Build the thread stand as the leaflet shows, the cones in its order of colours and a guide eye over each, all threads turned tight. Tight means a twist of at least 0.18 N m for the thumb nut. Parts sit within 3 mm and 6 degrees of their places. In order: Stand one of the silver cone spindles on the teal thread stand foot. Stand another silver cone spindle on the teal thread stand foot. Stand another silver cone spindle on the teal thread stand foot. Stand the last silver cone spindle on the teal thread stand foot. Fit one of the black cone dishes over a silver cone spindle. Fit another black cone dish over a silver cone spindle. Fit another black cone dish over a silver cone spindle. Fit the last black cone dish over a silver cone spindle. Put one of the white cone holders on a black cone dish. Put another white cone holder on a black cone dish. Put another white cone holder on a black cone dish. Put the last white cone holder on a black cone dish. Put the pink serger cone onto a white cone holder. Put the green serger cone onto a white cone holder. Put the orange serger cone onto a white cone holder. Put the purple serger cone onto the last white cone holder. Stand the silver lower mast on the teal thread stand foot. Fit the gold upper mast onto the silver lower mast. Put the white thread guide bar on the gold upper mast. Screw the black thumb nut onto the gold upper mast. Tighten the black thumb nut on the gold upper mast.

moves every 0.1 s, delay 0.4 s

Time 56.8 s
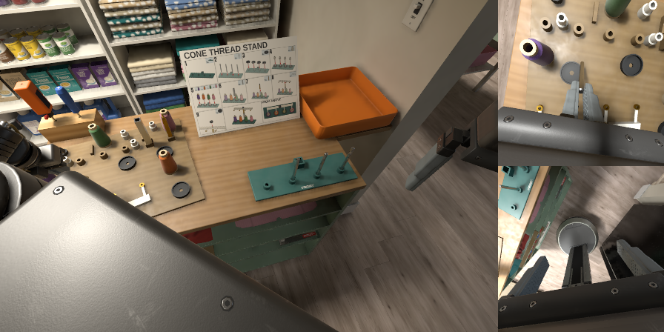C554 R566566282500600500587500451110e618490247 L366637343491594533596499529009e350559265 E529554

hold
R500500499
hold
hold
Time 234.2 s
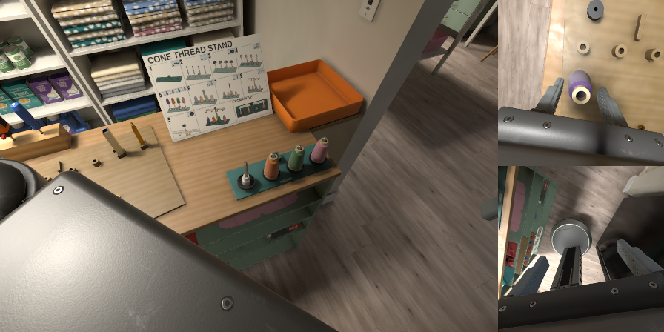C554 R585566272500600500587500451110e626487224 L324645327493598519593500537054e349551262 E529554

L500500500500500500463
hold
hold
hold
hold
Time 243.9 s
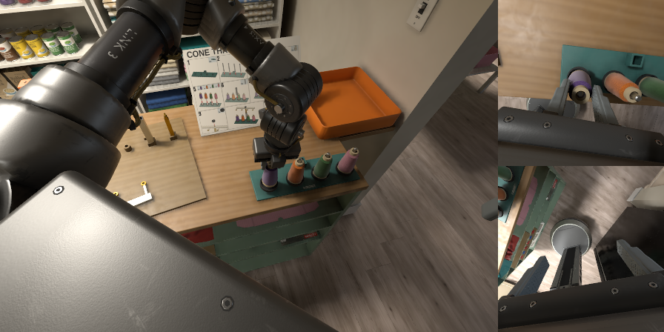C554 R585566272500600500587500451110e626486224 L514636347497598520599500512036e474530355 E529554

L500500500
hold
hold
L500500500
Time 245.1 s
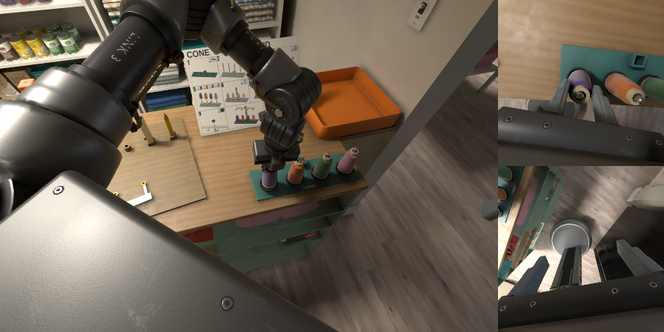C554 R585566272500600500587500451110e626486224 L514638347497598520599500512036e474532355 E529554

L500500500500500500500
hold
hold
L499500500
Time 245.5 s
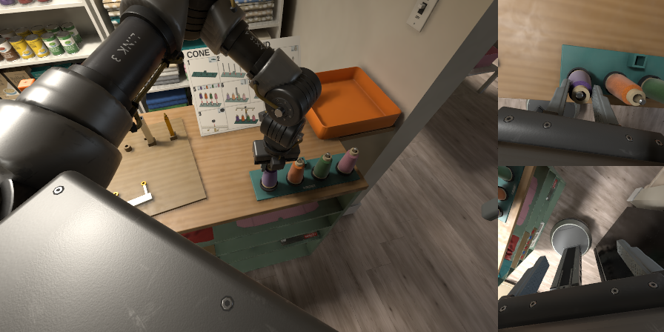C554 R585566272500600500587500451110e626487224 L514638347497598520599501512036e474532356 E529554

hold
hold
L500498499499500500500
L500496500
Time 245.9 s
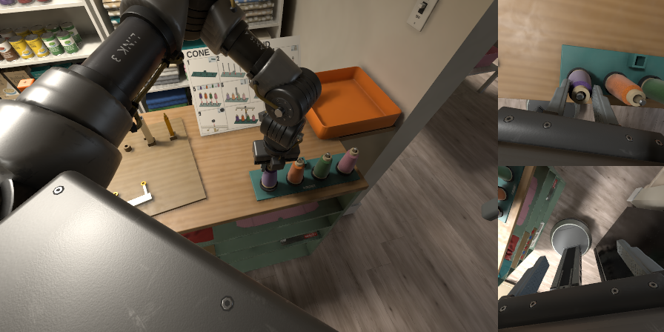C554 R585566272500600500587500451110e626486223 L514638347497598520599501512036e474532355 E529554

L500495501
L499494500
L499493500
L500494499
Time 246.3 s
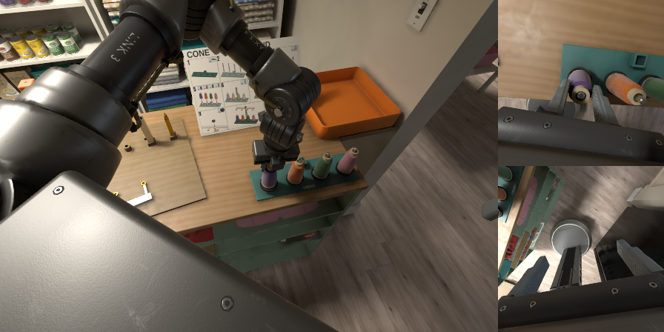C554 R585566272500600500587500451110e626486224 L514638347497598520599501512036e474532356 E529554

L500496499499500499500
L500500499
L499503500
L499506500
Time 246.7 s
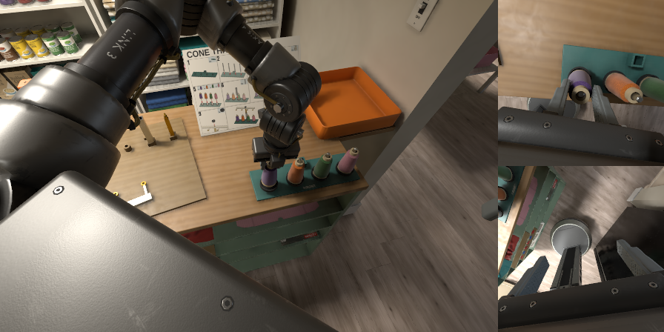C554 R585566272500600500587500451110e626486224 L514635347497598520599500512036e473531355 E529554

L500506500
L500500500
hold
L500500500
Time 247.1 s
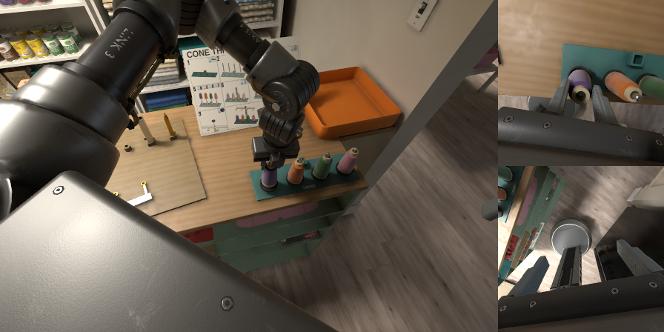C554 R585566272500600500587500451110e626486224 L514636347498598519599500512036e472531356 E529554

hold
hold
hold
hold
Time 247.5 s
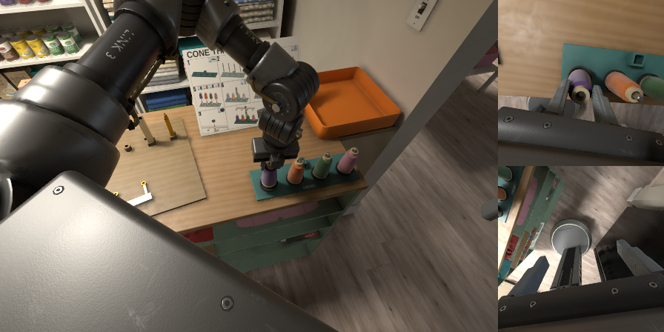C554 R585566272500600500587500451110e626486224 L514636347498598519599500512036e472531356 E529554

hold
L500499500
L500498500
L500497501
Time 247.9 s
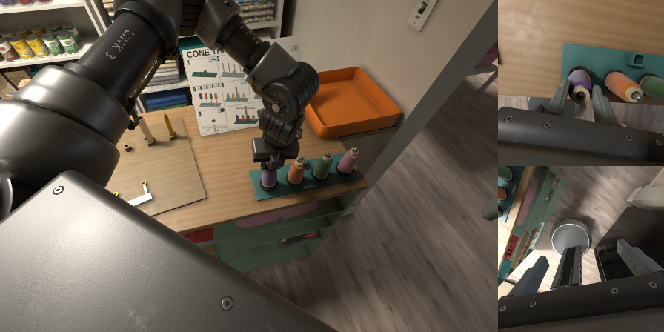C554 R585566272500600500587500451110e626486224 L514636347498598519599500512036e472531356 E529554

L501497502
L501500502
L500503501
L500506500
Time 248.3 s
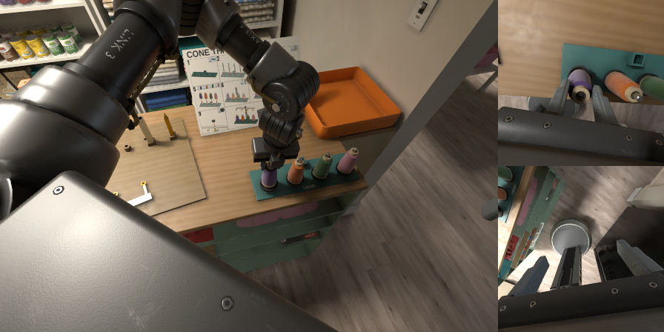C554 R585566272500600500587500451110e626486224 L514635347498598519599500512036e472531356 E529554

L500506500
L500507500
L500507500
L500507500
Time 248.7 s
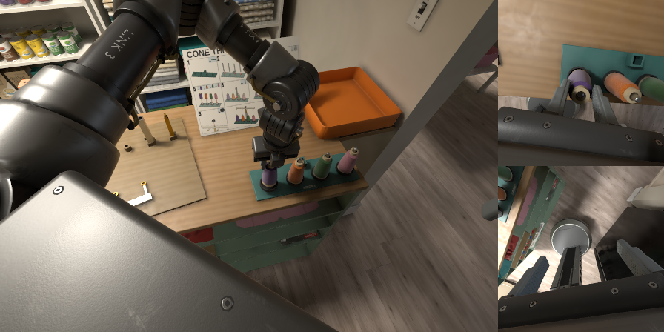C554 R585566272500600500587500451110e626486224 L514636347498598519599500512036e472531356 E529554

L500506500
L499505500
L499503500
hold
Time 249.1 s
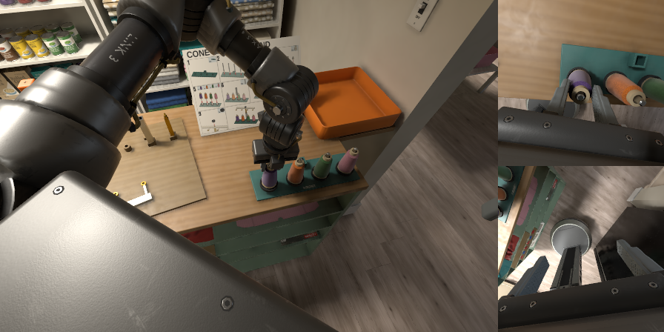C554 R585566272500600500587500451110e626486224 L514638347498598519599500512036e472533356 E529554

hold
L500501499500500501513
hold
hold
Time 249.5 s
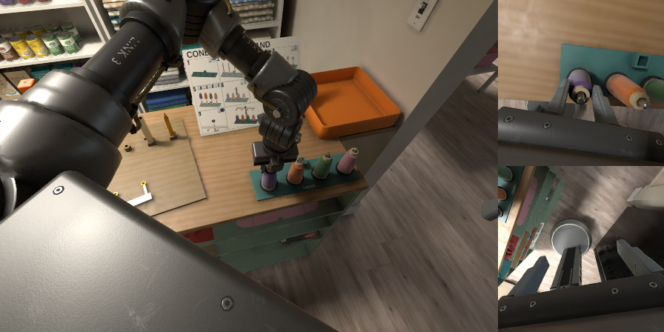C554 R585566272500600500587500451110e626486224 L514640347498598519599500512036e472535356 E529554

hold
L500498500
L500488500
L499477501
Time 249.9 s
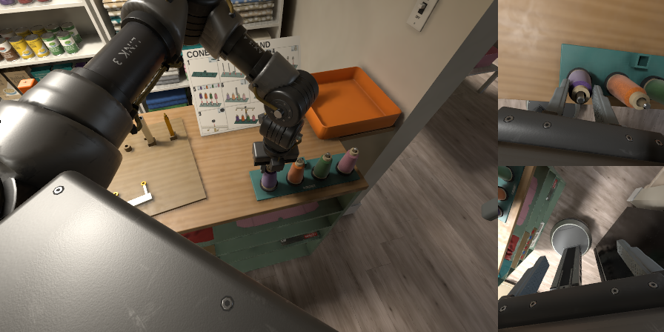C554 R585566272500600500587500451110e626486224 L514640347497598519599501512044e473535356 E529554

L493468503500499499500
L485466506500498500487
L471472512500498500500e466475502
L459481518500498500500
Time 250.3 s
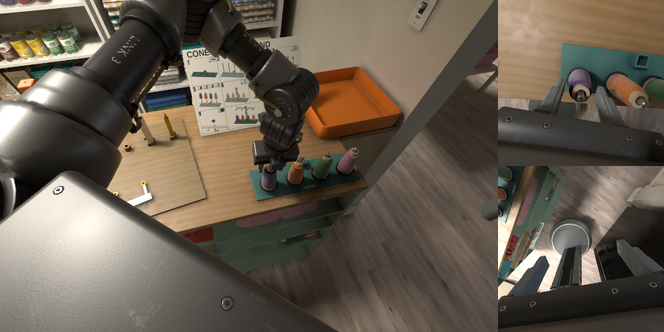C554 R585566272500600500587500451110e626486224 L514638347497598518599501512049e473534356 E529554

L450491522500497500500
L446496524500496500500
L444500524500496501500
L445500524500496500500
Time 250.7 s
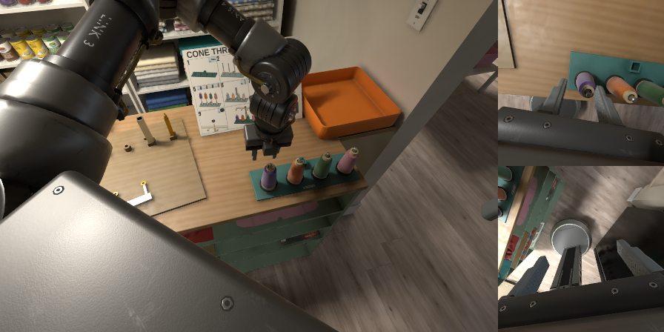C554 R585566272500600500587500451110e625486224 L506626351497598519599500514038e464525356 E529554

L447500523500497500500e438510496
L446500523501496500500e438513493
L445500524501496501500
L445499524501496501500
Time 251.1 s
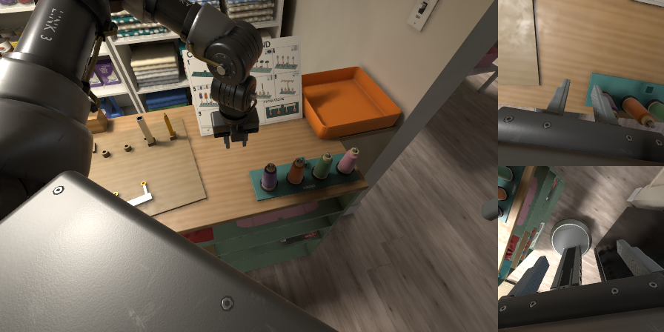C554 R585566272500600500587500451110e626486223 L486625359496598518598500519036e442523358 E529554

L446500524500497501500
L446499524500497500500
L446500524501496500500e455509479
L446500523501496500500e459508478
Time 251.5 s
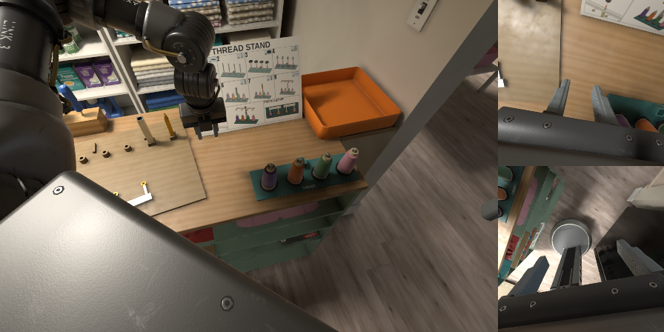C554 R585566272500600500587500451110e626487224 L465625369495598519597500524036e418528356 E529554

L446500523501496501500e462510478
L446501523501496500500e464517478
L446501524501496501500e469519480
L447502523501496501500e475514482
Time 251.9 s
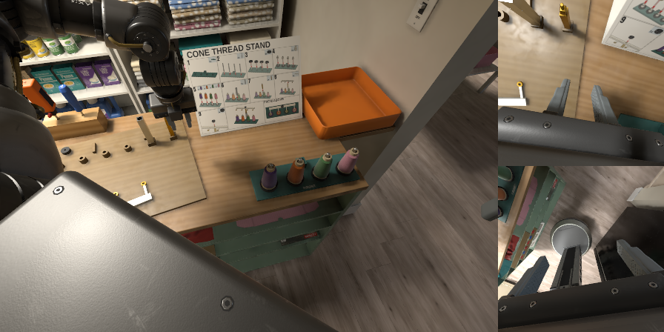C554 R585566272500600500587500451110e626487224 L445625378494598519596500528036e398532348 E529554

L451503522500497501500
L458504518500497500500
L469504514
L480505509e493510495
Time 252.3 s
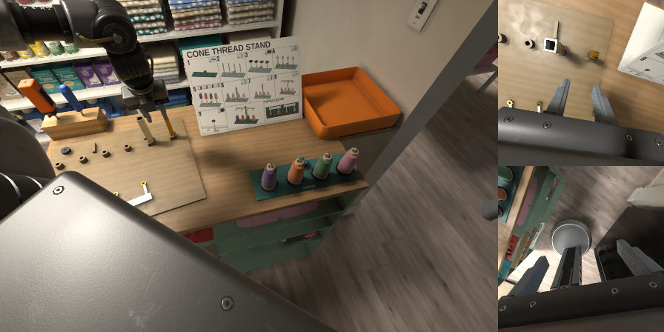C554 R585566272500600500587500451110e626486224 L424625387493598519595500533036e385537340 E529554

L491503505
hold
hold
hold
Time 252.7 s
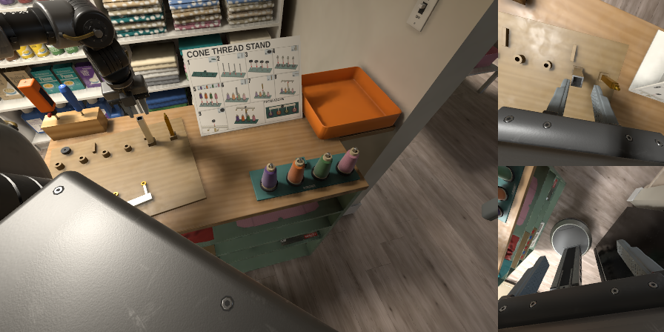C554 R585566272500600500587500451110e626486224 L409627393493598518593500536036e379540335 E529554

hold
hold
L500509500501500500500
L500519500
L500527500
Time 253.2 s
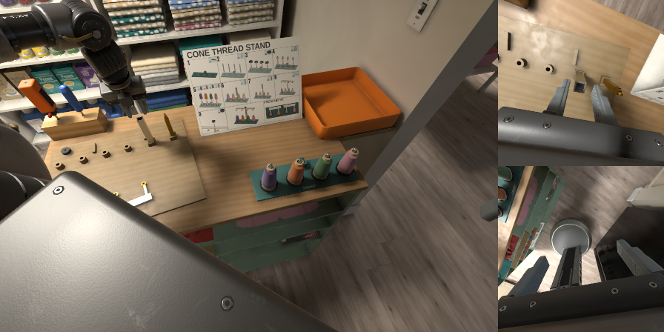C554 R585566272500600500587500451110e626487224 L407628394492598519593500536036e378543335 E529554

L500526500
L500521500
L500515500
hold
hold
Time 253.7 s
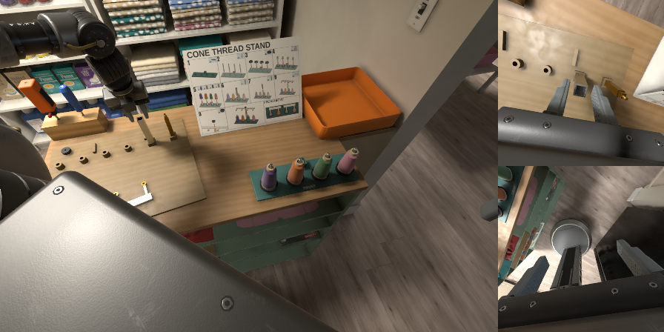C554 R585566272500600500587500451110e626487224 L407634394492598520593500536036e379544336 E529554

L500500499
L500500499500499500464
hold
L500500500500500500500
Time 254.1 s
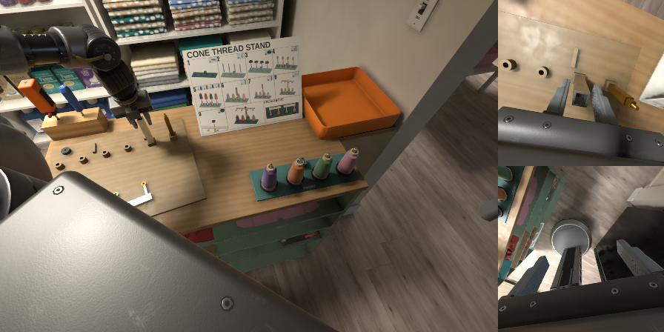C554 R585566272500600500587500451110e626487224 L407640394492598519593500536036e380546337 E529554

hold
hold
hold
hold
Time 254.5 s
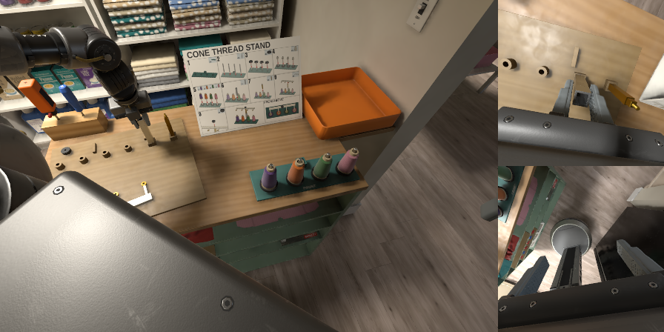C554 R585566272500600500587500451110e626487224 L407640394492598520593500537026e380546337 E529554

hold
L500490500
L501480500
L505470499
L511466498
L523467495
L535471494500501500500
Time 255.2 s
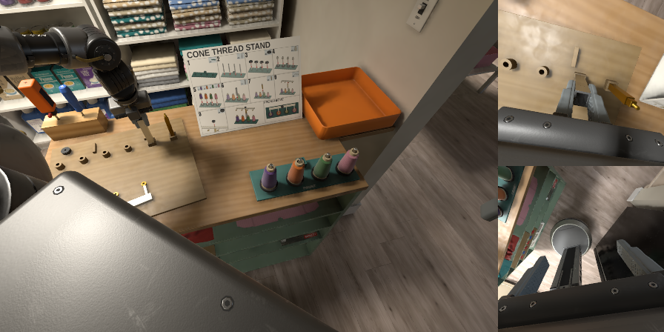C554 R585566272500600500587500451110e626487224 L407640394492598519593500536020e379546336 E529554

L547478491
L556484490499502500500
L561490489499502500500
L562495488500502500500e540483525
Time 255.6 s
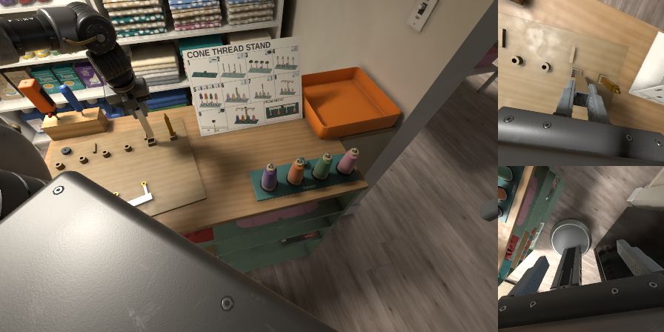C554 R585566272500600500587500451110e626487224 L411628394493598520593500536020e379543336 E529554

L561498488500502500500e544481524
L561499488500502500500e549484524
L561499488499502500500e549489522
L561500488500502500500e551492520
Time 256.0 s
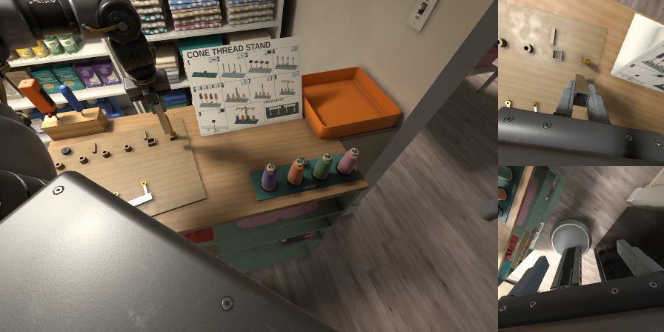C554 R585566272500600500587500451110e626487224 L431621390493598520594500534020e389538343 E529554

L562500488500502500500e553491517
L561500488500502500500e558488514
L562500488500502499500e559487510
L561499488e558491507
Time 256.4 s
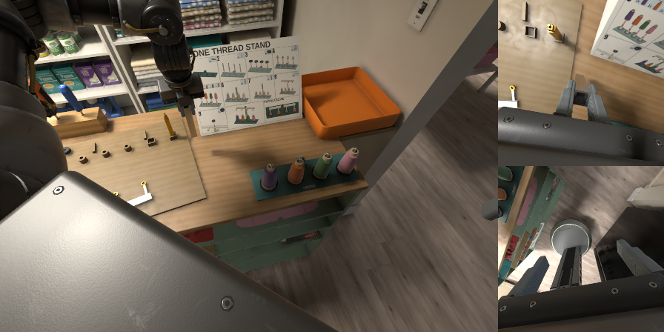C554 R585566272500600500587500451110e626486224 L454620386493598520595501532020e406532352 E529554

L561500488500502500500e558496504
L560499488500502500500e558499501
L561500488500502500500e559500498
L561500488500502499500e558502495
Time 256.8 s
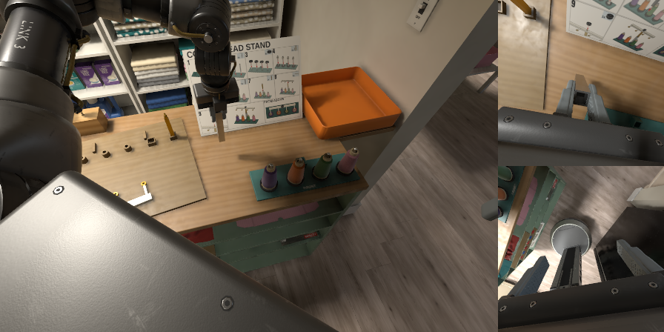C554 R585566272500600500587500451110e626486224 L478621381493598520596501530020e429528358 E529554

L562501488e559501491
L561503487500502500500e561497485
L561505488e562499481
L559508489501502500500
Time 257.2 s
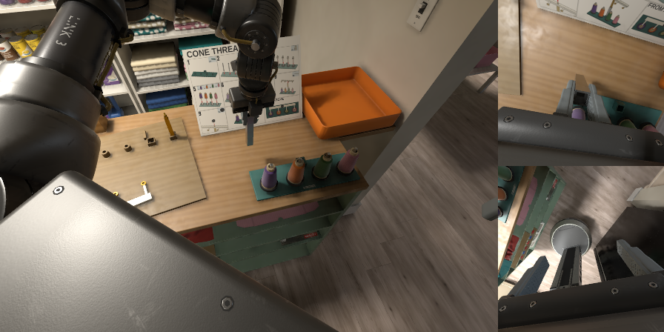C554 R585566272500600500587500451110e626486224 L501620377494598520596501527020e451527359 E529554

L552515490
L541520492500502499500
L525521495
L511518498
